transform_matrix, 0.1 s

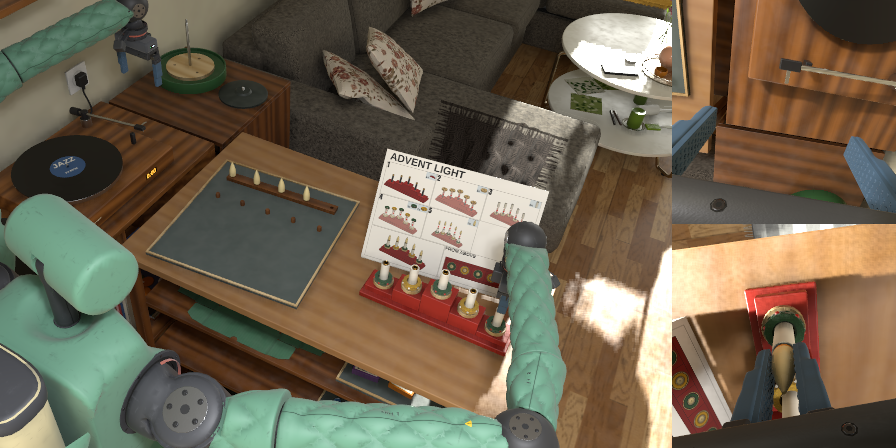R 757 -600 125, 0 0 -100, -99 -15 0, 18. L 860 544 291, 0 0 -100, 0 100 0, 110. Camera -398 -708 1361, 66 32 -69, 49 -87 6
right matrix: 0.147 -0.989 -0.002 0.757 -0.989 -0.147 -0.001 -0.600 0.001 0.003 -1.000 0.125; gripper: 0.018
left matrix: -1.000 0.000 -0.003 0.860 0.000 1.000 0.001 0.544 0.003 0.001 -1.000 0.291; gripper: 0.110

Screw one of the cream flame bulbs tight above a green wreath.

right matrix: 0.139 -0.990 -0.002 0.757 -0.990 -0.139 -0.001 -0.600 0.000 0.002 -1.000 0.125; gripper: 0.036
left matrix: -1.000 0.000 -0.002 0.860 0.000 1.000 0.001 0.544 0.002 0.001 -1.000 0.291
